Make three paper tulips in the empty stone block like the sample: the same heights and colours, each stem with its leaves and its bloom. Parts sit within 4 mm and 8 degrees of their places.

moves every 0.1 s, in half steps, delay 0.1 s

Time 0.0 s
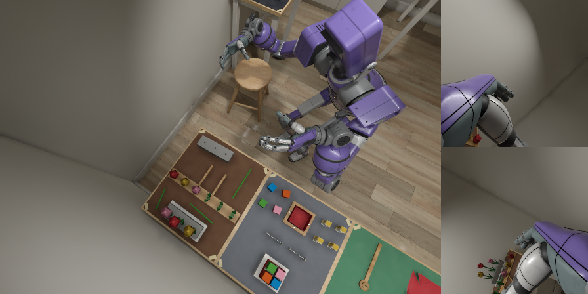C571 R502693419504497400402521496096t515488623i521606624m504606625r487607622e571747483 L529654319415502552551518584096t515512623i521394624m504394625r487393622e598727289

hold
R500496500 L500496500
R500486500e504480510 L501486501e492494511
R501472501e509464517 L501472501e489484520
R501462501e510452515 L503460500e489474523
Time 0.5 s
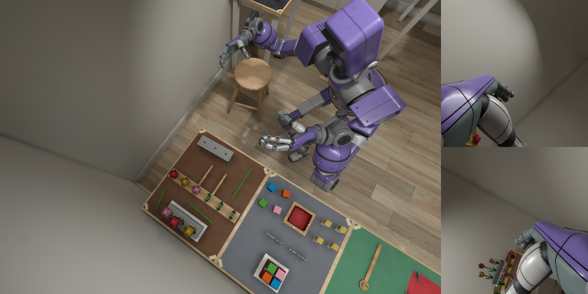C571 R502690419504496400402521496096t515488623i521606624m504606625r487607622e571746483 L529652319415502552551518584096t515512623i521394624m504394625r487393622e597727290

R501454501e506446517 L503452500e489464520
R500444500e500440517 L500444500500500500500e486454517
R500446500500500500500e499442516 L500446500e489454514
R500452500e502448510 L500452500e493458513
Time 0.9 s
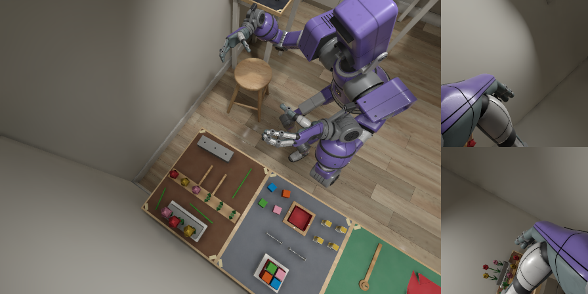C571 R502680419504497400402521496096t515488623i521606624m504606625r487607622e572734487 L529641319415502552552518584096t515512623i521394624m504394625r487393622e595719294

R500456500e503454508 L500458500e496462513
R500458500e502454507 L500458500e496462513
R500456500e502452507 L500456500e497460511
R500458500e503454506 L500456500e499462510
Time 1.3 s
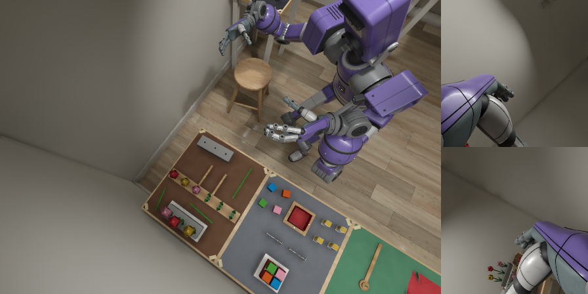C571 R502670419504496400402521496096t515488623i521606624m504606625r487607622e572724489 L530632319415502552552518584096t515512623i521394624m504394625r487393622e593710297

R500452500e502450507 L500452500e496458513
R500452500e502448507 L500452500e496458513
R500454500e502450507 L500454500e499458513
R499456499e503450506 L500454500e499458513
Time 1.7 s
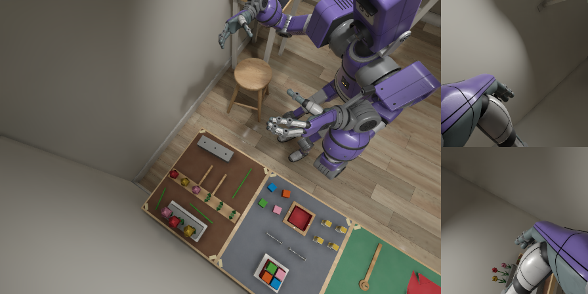C571 R502660419504496400402521496096t515488623i521606624m504606625r487607622e572713490 L530622319415502552552518584096t515512623i521394624m504394625r487393622e593701299

R499454499e504448507 L500454500e499458516
R500458500e507450507 L497460500e502464518
R500466500e511454506 L497468500e506470520
R500480500e511466503 L496480499e506482520
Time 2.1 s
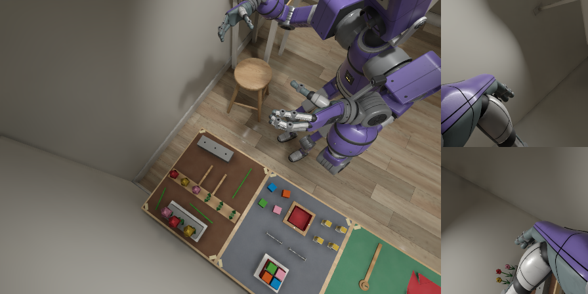C571 R502651419504496400402521496096t515488623i521606624m504606625r487607622e573703492 L529613319415502552552518584096t515512623i521394624m504394625r487393622e592692302

R497496500e507482504 L497496497e502496516
Le497502509
hold
hold
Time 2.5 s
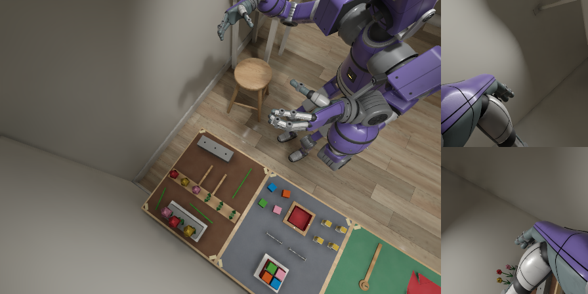C571 R501650419504496400402521496096t515488623i521606624m504606625r487607622e575698492 L529612319415502552552518584096t515512623i521394624m504394625r487393622e593691305

hold
hold
Ri499500500m500495500r500499500
Ri497500500m500471496r500482501
Ri495500500m501446477r501452490
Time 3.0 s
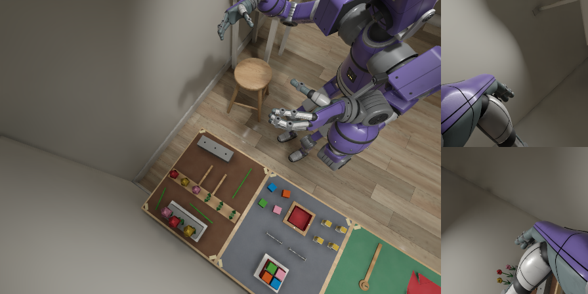C571 R502650419504496400402521496096t515488623i521606624m504603625r487606622e575698492 L529612319415502552552518584096t515512623i521394624m504394625r487393622e593691305

Ri495500500m502447460r502437461
Rm502468455r502455449
Rm501489470r502481460
Rr501498479
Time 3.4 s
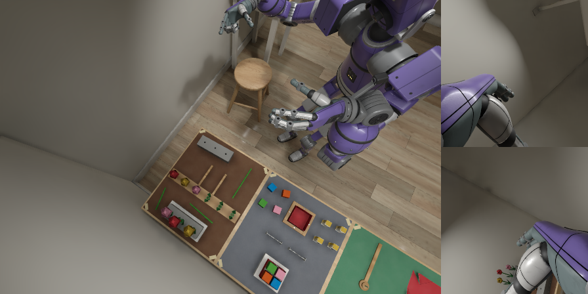C571 R502650419504496400402521496072t515488623i515605624m506545582r489541579e575698492 L529612319415502552552518584096t515512623i521394624m504394625r487393622e593690305

hold
Rr500500495
Rr500500498
hold
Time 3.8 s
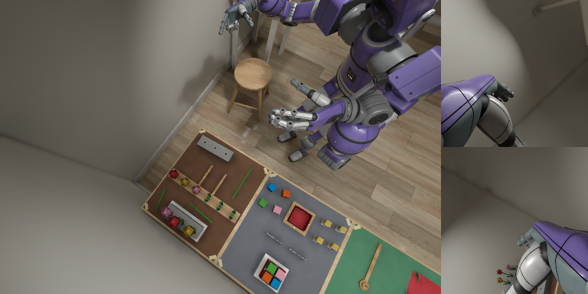C571 R502650419504496400402521496072t515488623i515605624m506544575r490540566e575698492 L529612319415502552552518584096t515512623i521394624m504394625r487393622e593690305

Li499500500m500510500r500504501
Li497500500m500534493r500524499
Li495500500m501555471r501558481
Li495500500m502550457r502560455
Lm502528461r503539449
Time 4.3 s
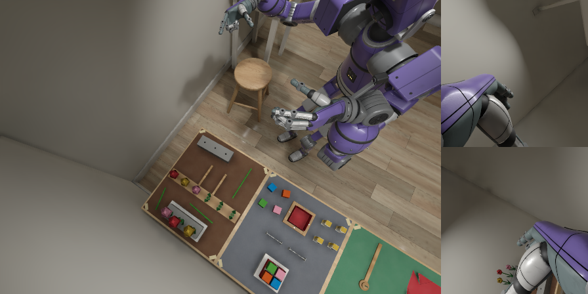C571 R502650419504496400402521496072t515488623i515605624m506544575r490540566e575698492 L529612319415502552552518584085t515512623i518395624m504429617r487421620e593690305

Lm501508479
Lm501503492
Lm500500494r500500494
hold
